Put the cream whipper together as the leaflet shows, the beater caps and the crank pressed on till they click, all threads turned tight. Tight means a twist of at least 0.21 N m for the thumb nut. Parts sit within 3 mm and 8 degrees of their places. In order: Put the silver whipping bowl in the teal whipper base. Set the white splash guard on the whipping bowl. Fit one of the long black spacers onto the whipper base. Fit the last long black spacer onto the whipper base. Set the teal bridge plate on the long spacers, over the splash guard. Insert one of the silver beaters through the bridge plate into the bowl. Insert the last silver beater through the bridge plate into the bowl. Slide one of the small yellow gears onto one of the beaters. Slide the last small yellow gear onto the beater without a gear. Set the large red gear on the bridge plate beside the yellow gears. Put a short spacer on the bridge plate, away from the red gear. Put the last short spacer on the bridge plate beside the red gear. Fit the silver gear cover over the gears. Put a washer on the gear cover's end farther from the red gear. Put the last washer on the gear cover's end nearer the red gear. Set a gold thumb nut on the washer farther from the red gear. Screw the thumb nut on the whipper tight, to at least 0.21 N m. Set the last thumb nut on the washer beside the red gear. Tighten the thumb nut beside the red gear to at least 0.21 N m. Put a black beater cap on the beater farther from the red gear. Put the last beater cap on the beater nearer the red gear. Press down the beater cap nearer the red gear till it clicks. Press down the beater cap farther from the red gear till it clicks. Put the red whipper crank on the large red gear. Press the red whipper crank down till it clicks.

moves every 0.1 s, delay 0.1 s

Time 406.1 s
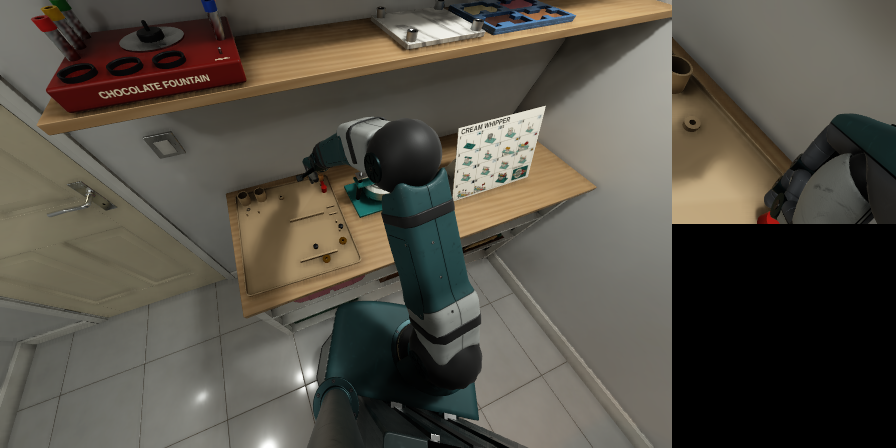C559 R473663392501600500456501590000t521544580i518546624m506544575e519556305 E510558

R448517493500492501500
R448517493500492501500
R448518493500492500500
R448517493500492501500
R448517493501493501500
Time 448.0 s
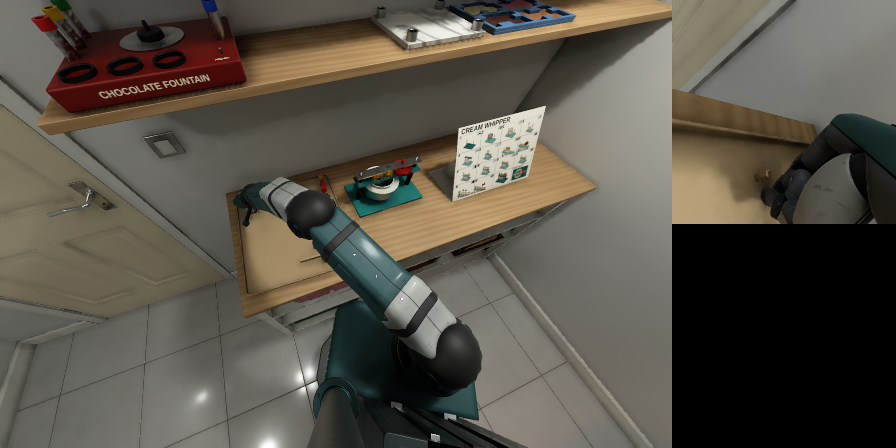C559 R410693379508598520412498548000t521544580i517548624m506543574e486594307 E510558

R505503496497503500500i501495498
R505504496497504501500
R504503496496504501500
R504503496496503500500
R504503497497503500500
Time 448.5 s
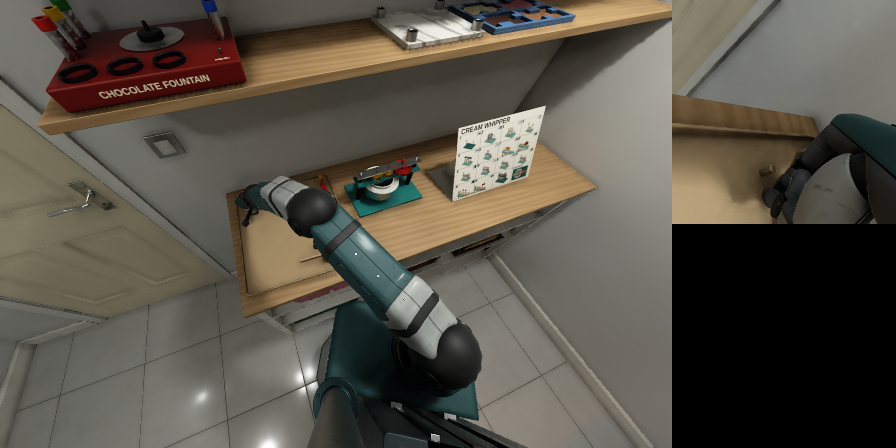C559 R412694377508599514415499553000t521544580i518545623m506543574e487592307 E510558

hold
Ri500499500
hold
Ri500501500
R500498500i499503501
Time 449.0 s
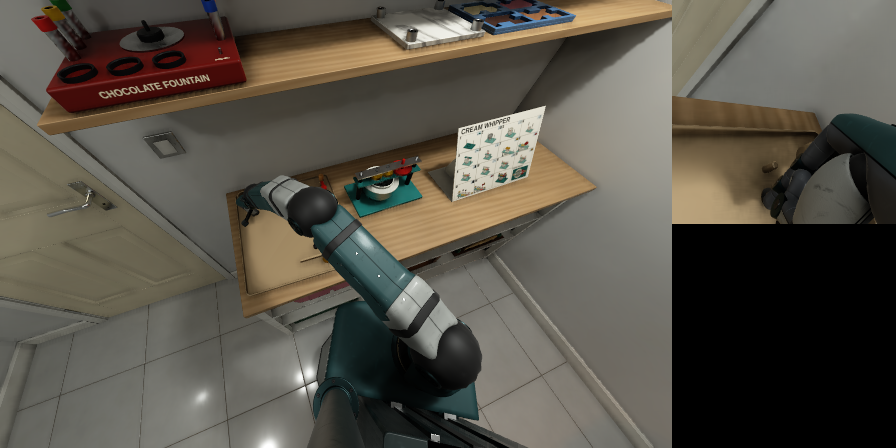C559 R412694377508599512417500556000t521544580i518544623m506543574e487591307 E510558

R500493500i500502500
R500488500499502501500i499504501
R501484500496507503500i500502501
R502483501494511505500
R502482502493512506500
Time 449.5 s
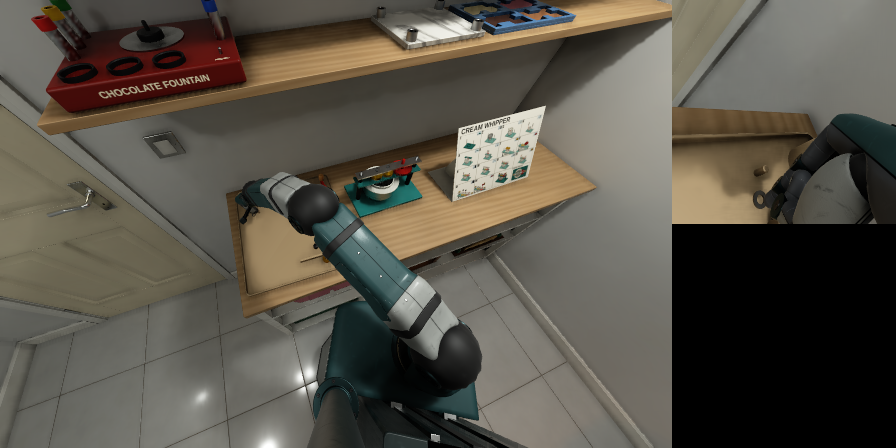C559 R413689377506599508419500559000t521544580i518545624m506543574e488588306 E510558

R502485501494511505500i499502501
R501491501496506503500
R500497501499502501500
hold
R501500500
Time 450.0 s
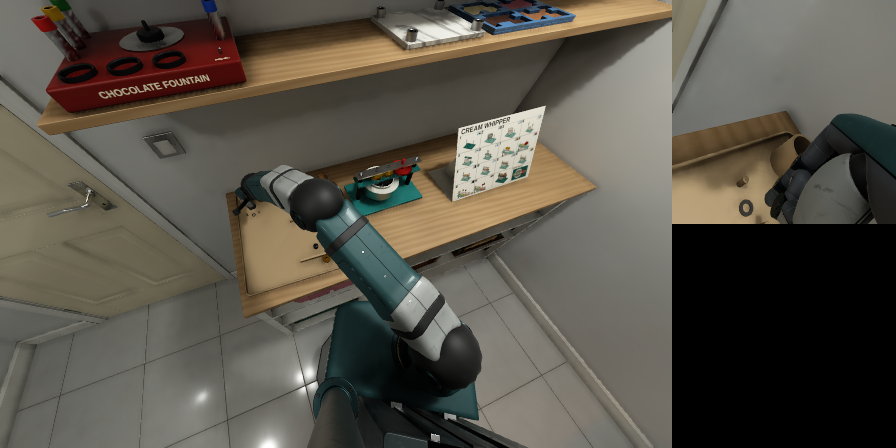C559 R413683377500600500429500571000t521544580i517547624m506543574e489585306 E510558

hold
hold
R500493500
R500487500
R500489500
